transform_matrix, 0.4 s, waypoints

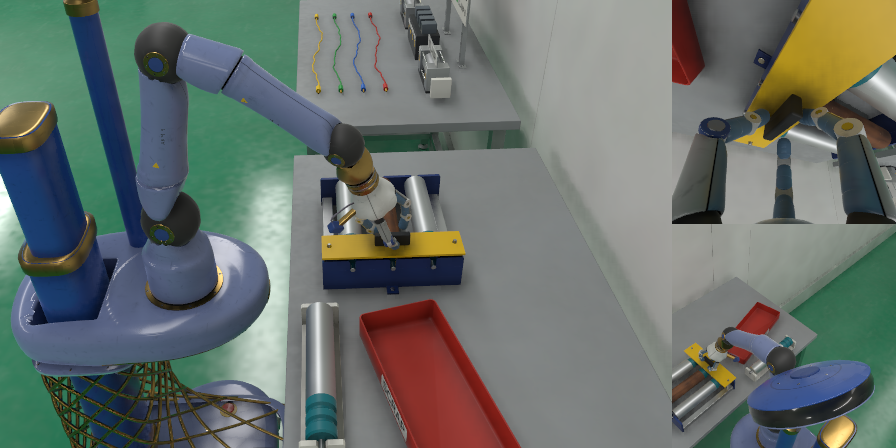R 487 -10 114, 38 18 -91, -5 98 17, 38, tips 0 -27 147, 23 13 147, -23 13 147. Base. Camera 350 -1030 913, 2 80 -60, 100 -4 -2
matrix: -0.923 -0.054 0.381 0.487 0.017 0.984 0.179 -0.010 -0.384 0.172 -0.907 0.114; gripper: 0.038; thumb: 0.000 -0.027 0.147; index: 0.023 0.013 0.147; middle: -0.023 0.013 0.147
base: 0.000 0.000 0.000

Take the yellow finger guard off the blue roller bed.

matrix: -0.923 -0.053 0.381 0.487 0.017 0.984 0.179 -0.010 -0.384 0.172 -0.907 0.114; gripper: 0.014; thumb: 0.000 -0.011 0.146; index: 0.015 0.008 0.147; middle: -0.015 0.008 0.147
base: 0.000 0.000 -0.001
